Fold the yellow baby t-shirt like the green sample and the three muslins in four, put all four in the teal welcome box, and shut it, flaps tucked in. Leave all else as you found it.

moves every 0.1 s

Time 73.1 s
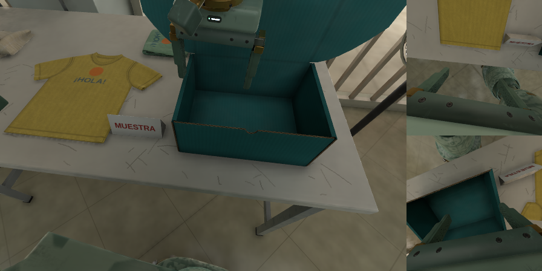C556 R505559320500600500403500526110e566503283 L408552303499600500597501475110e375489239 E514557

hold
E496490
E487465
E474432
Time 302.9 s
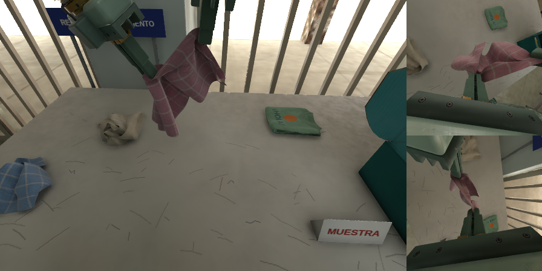C542 R500521332489590542505458591002e566479269 L475537334544588518573476436003e394510285 E503542

hold
hold
R505494502 L495504500500500502517
R506493503 L493503501500501502527
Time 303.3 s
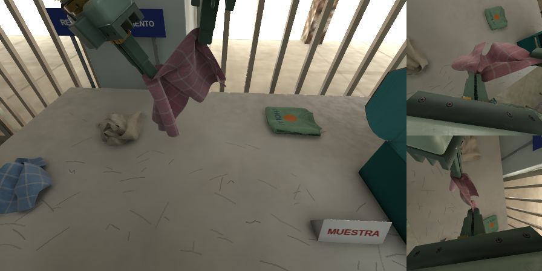C542 R501521332489590542506458591002e566479269 L474537334544588518573476436014e393511285 E503542

R504492501502501499500 L489500500501503502500
R501493500502502496500e493498499 L485496499502505502505
R498492499502503495500e489499499 L479492499503507502500
R497491500503503495500e487498498 L476489499504507503505
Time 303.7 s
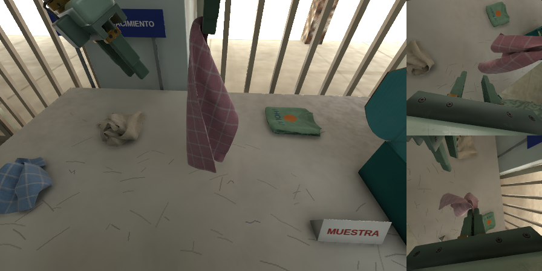C542 R502517333494589544506456590002e564478268 L467536334543589517569480431035e390512283 E503542

R497491500503503494500e487498498 L476489499503507503500
R498491499503503495500e487498499 L476491498503508502500
R498493499502502496500e490499499 L478497498504509500500
R498494499501502497500e492500500 L481503498505510498500
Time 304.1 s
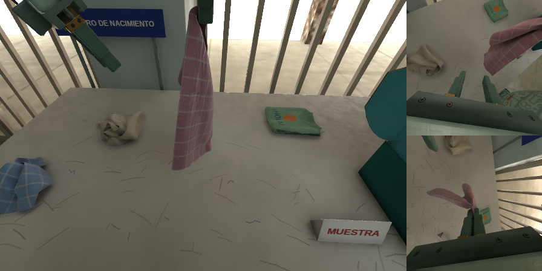C542 R501514333503588548506452588002e559477268 L457533334543589517560486422040e385513279 E503542

R498494500501502497500e493501500 L483507498505512498500
R499494500501501497500e493501500 L483510497505512497500
R499494500501501498500e494501500 L484515497505512497500
R499494499501501498500e494500500 L484519496505512497500
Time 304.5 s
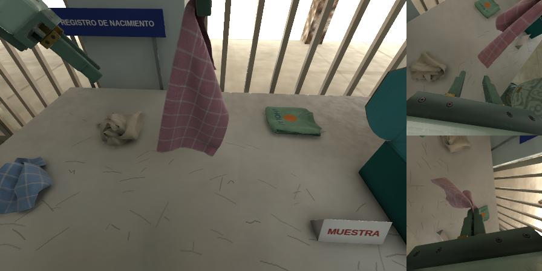C542 R500511333507587549506451587002e555477268 L449537333550585516545490411040e379521275 E503542

R499494499501501497500e494500499 L485523496505512497500
R499495499501501498500e493499498 L487524496505511497500
R499497500501501498500e494499498 L490521496504509498500
R500498499 L493515497502506498500
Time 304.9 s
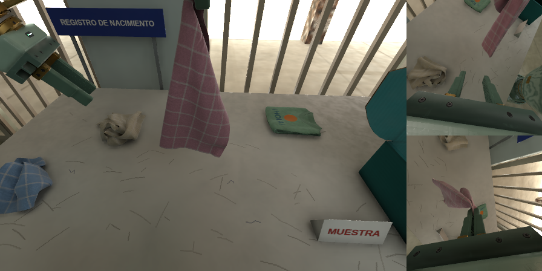C542 R500509333511586550506450586002e553477267 L444548331556582513529496404040e373529270 E503542

L497507498501503499500
L499502499
R500499500
hold
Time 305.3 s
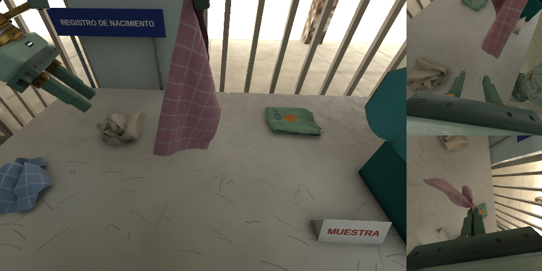C542 R500509333511586550506449586002e552477267 L442550331557581512527496404040e372530269 E503542

hold
hold
hold
hold
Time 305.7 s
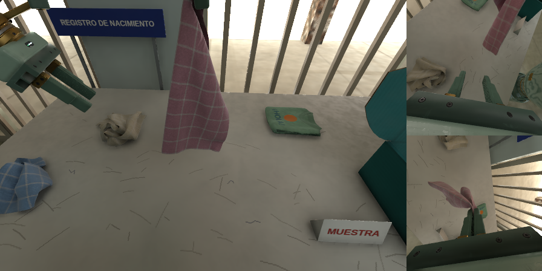C542 R499509333511586550506449586002e552477267 L442550331557581512527496404040e372530269 E503542

hold
hold
hold
hold
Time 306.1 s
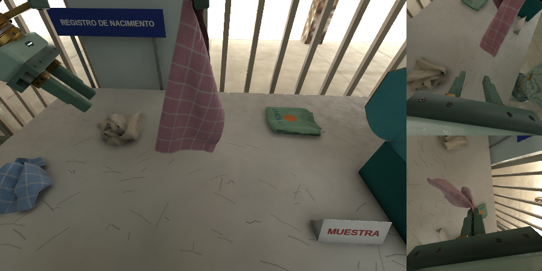C542 R499509333511586550506449586002e552477267 L442550331557581512527496404040e372530269 E503542

hold
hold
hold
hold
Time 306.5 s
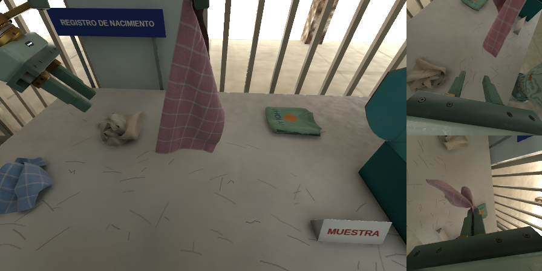C542 R499509333511586550506449586002e552477267 L443550331557581512527496404040e372530269 E503542

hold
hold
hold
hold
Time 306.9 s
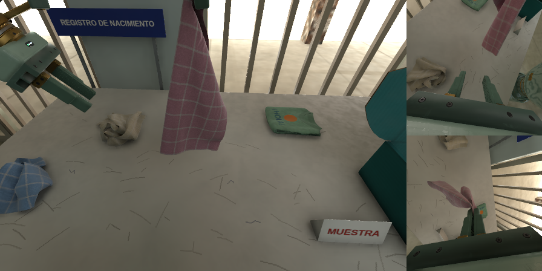C542 R499509333511586550506449586002e552477267 L443550331557581512527496404040e372530269 E503542

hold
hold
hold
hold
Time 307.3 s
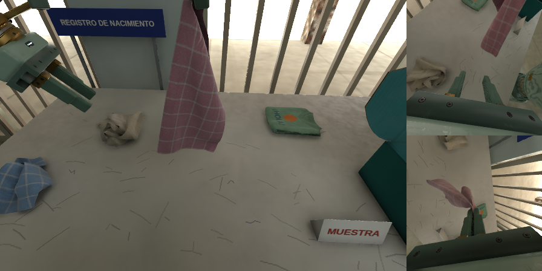C542 R499509333511586550506449586002e552477267 L443550331557581512527496404040e372530269 E503542

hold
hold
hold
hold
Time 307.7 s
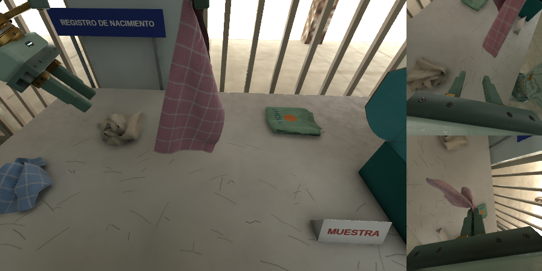C542 R499509333511586550506449586002e552477267 L443550331557581512527496404040e372530269 E503542

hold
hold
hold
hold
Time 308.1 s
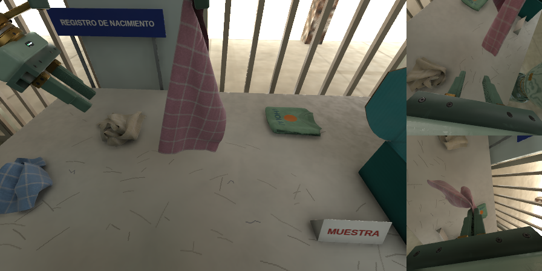C542 R499509333511586550506449586002e552477267 L443550331557581512527496404040e372530269 E503542

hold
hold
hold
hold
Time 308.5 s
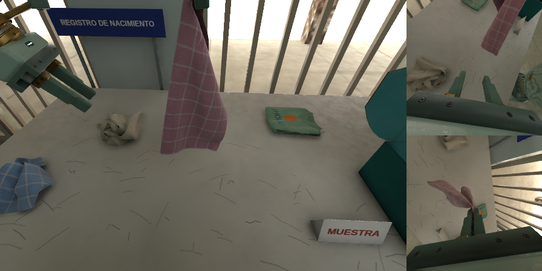C542 R499509333511586550506449586002e552477267 L443550331557581512527496404040e372530269 E503542

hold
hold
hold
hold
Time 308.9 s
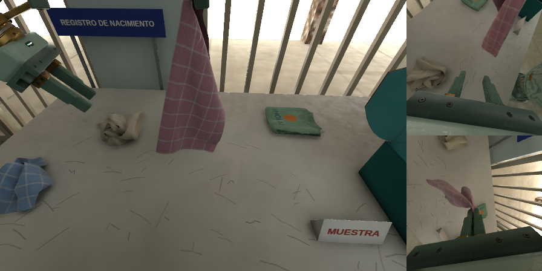C542 R499509333511586550506449586002e552477267 L443550331557581512527496404040e372530269 E503542

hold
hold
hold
L503502493501499498500
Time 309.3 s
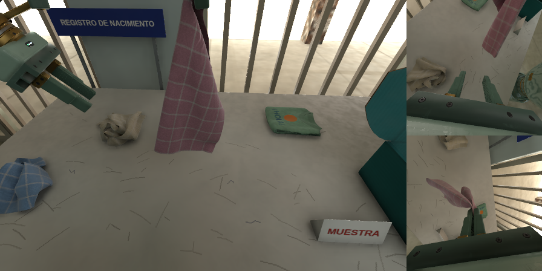C542 R499509333511586550506449586002e552477267 L443550331557581512527496404040e372530269 E503542

L506505486502498496503
L509508481503497494500
L512510478504496493500
L514511479504495492500
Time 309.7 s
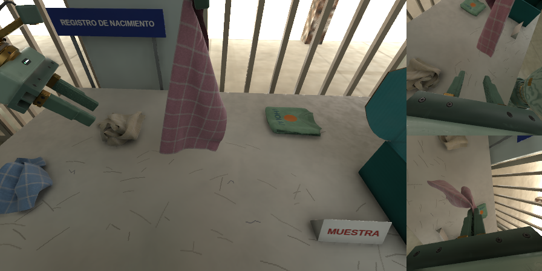C542 R499509333511586550506450586002e552477267 L446553324562576519531498405043e368534262 E503542

L515510482504496491500
L517510486504496491500
L519510489504496491503
L520510491504497491500
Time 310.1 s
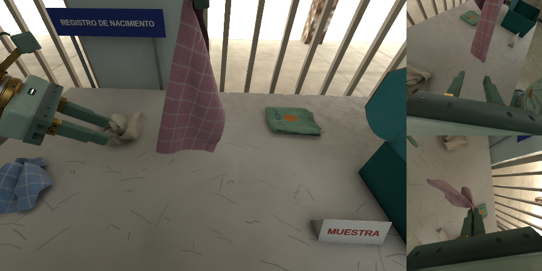C542 R499509333511586550506449586002e552477267 L454558318570566528537500407046e364537254 E503542

L522509493504498491500
L524508494504498491500
L524508495504498491500
L520506496503498492500
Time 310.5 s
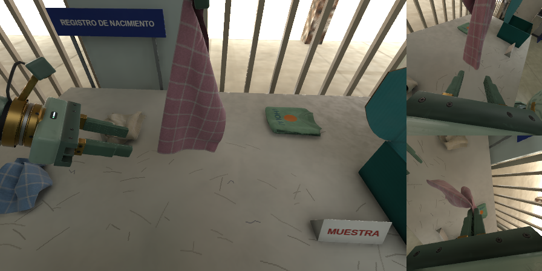C542 R499509333511586550506449586002e552477267 L464562315577555534540500409046e364540254 E503542

L514504497502499495500
L507502499
L502500500500500499500
hold
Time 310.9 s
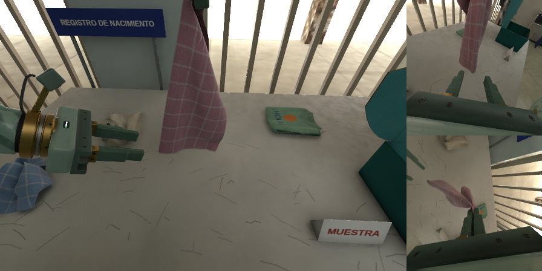C542 R499509333511586550506449586002e552477267 L468564315579550535541500409046e365541255 E503542

hold
L503502501
L506504502
L509506503
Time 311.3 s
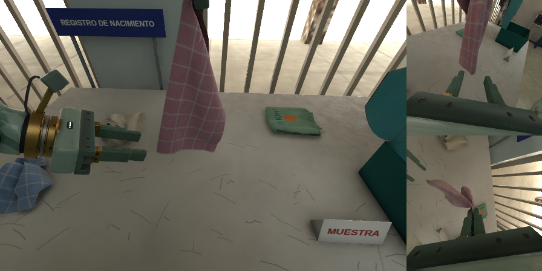C542 R499509333511586550506449586002e552477267 L469565316579550535541500409046e365542257 E503542

L510507504
L510507505501500500500
L511507505
L511507505
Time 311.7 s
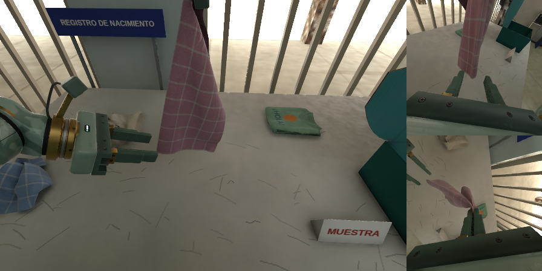C542 R499509333511586550506449586002e552477267 L473568318579550536541500409046e368543262 E503542

L511508505
L510508505500499500500e507501512
L510507504
L509505503
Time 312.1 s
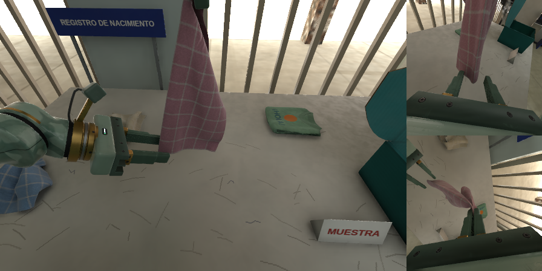C542 R499509333511586550506449586002e552477267 L478572320579550536542500409046e371544267 E503542

L506504502
hold
L500500500
hold
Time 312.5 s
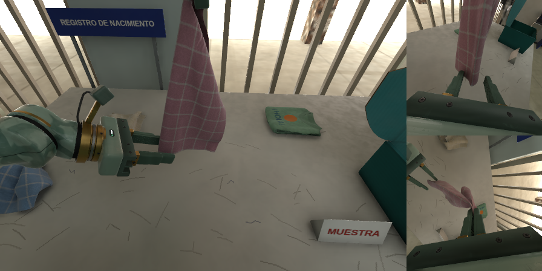C542 R499509333511586550506449586002e552477267 L480573321579550536542500409046e372545269 E503542

hold
L500499500500500500467
L500499500500500500460
L500499500500501500460
hold
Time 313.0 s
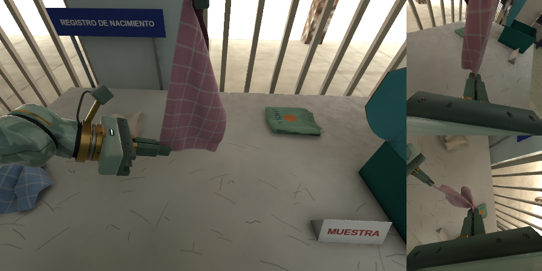C542 R499509333511586550506449586002e552477267 L480573321579550536541500409002e372545269 E503542

hold
hold
hold
hold
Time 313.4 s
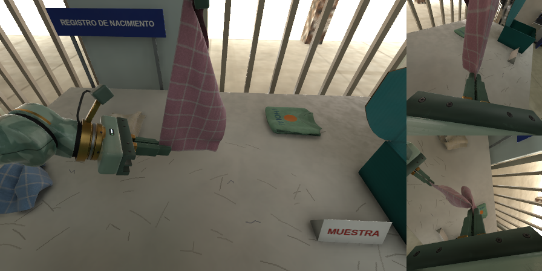C542 R499509333511586550506449586002e552477267 L480573321579550536541500409002e372545269 E503542

hold
hold
hold
hold
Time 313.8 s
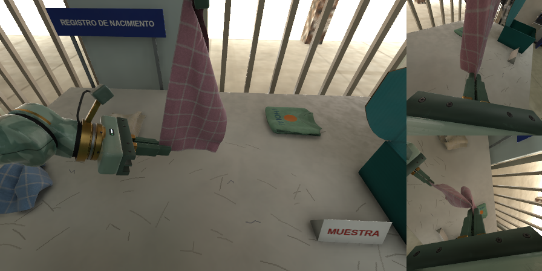C542 R499509333511586550506449586002e552477267 L480573321579550536541500409002e372545269 E503542

hold
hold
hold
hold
